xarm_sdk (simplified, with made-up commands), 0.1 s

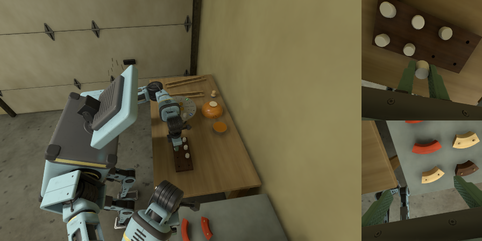R 420 -362 1025, 1 0 -100, 0 -100 0, 110. L 483 27 896, 1 -1 -100, 12 -99 1, 23. Base. Camera 429 -549 1769, 10 66 -74, 99 -15 0
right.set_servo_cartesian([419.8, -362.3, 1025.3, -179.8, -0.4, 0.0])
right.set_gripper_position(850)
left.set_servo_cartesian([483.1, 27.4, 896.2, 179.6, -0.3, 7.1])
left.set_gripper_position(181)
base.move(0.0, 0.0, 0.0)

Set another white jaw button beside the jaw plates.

right.set_servo_cartesian([419.9, -362.1, 1025.2, -179.9, -0.4, 0.0])
left.set_servo_cartesian([477.7, 71.7, 926.3, 179.8, 0.0, 7.1])
left.set_gripper_position(11)
base.move(0.0, 0.2, 0.0)
